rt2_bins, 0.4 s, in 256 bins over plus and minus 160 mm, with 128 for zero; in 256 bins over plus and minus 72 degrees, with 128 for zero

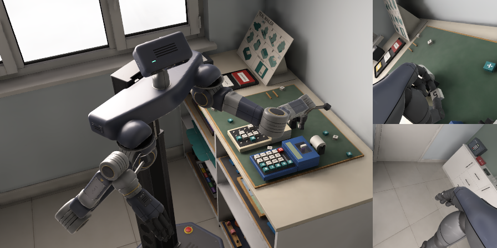R 276 -365 320, 1 0 -100, 100 1 1, 96, tips 15 -12 123, 21 106 124, 4 106 125, -13 107 122, -28 104 102. L 331 584 88, 1 0 -100, 57 -82 0, 7, tips 18 -30 107, 19 -62 109, 6 -43 67, -10 -40 60, -21 -40 54. Base. Camera 940 -962 1406, -50 60 -62, 80 60 -7

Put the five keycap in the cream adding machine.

0 128 128 128 128 128 128 0 128 128 128 128 128 128 128 128 128 128 128 128 128 128 128 82 100 151 128 128 183 255 128 127 128 128 128 128 128 128 127 128 127 127 127 127 126 128 128 128
